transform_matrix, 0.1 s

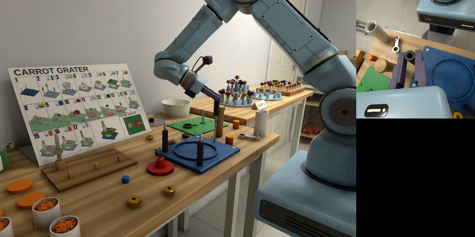R 426 22 177, -76 -41 -49, -47 88 -1, 16. Camera -3 691 328, 64 -72 -28, -75 -67 2
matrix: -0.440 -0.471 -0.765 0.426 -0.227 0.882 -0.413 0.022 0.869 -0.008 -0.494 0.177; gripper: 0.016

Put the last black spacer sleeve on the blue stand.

matrix: -0.440 -0.471 -0.765 0.426 -0.227 0.882 -0.412 0.022 0.869 -0.008 -0.495 0.171; gripper: 0.010
